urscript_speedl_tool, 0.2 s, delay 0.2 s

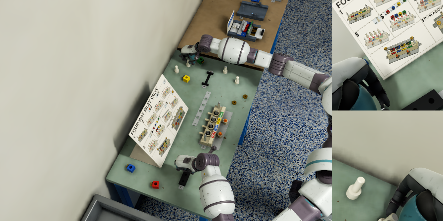R 22 1741 1607, -1 100 3, -79 -3 61, 1, tips 24 41 133, 27 71 135, 9 54 81. L -19 1708 820, -3 100 0, 92 3 -40, 0, tips 24 -44 132, 27 -69 135, 8 -54 82. Base. Camera 1772, -6 82 58, 100 7 0

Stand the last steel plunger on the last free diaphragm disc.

speedl(in_tool([0.000, 0.000, 0.000, 0.00, 0.00, 0.00]), a=5) # right
rq_move(255) # right
set_thumb([0.000, 0.000, 0.000]) # right
set_index([0.000, 0.000, 0.000]) # right
set_middle([0.000, 0.000, 0.000]) # right
speedl(in_tool([0.208, 0.008, -0.086, 0.06, 0.08, 0.27]), a=5) # left
rq_move(255) # left
set_thumb([0.000, 0.000, 0.000]) # left
set_index([0.000, 0.000, 0.000]) # left
set_middle([0.000, -0.005, -0.008]) # left
set_base([0.000, 0.000, 0.00])
